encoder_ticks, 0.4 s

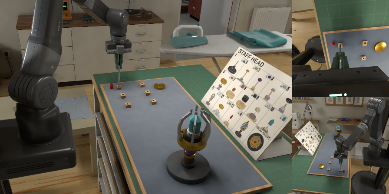R joints -47 32 92 0 56 -43, 417 289 996, 0 0 -100, 100 1 0, 5. Torso joints 490. Base. Camera 146 -908 1539, 28 82 -50, 95 -30 4
1511,2407,3099,2047,2686,1556,5,490,0,0,2048

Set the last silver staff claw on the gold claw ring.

1581,2335,3120,2047,2738,1667,0,490,0,0,2048
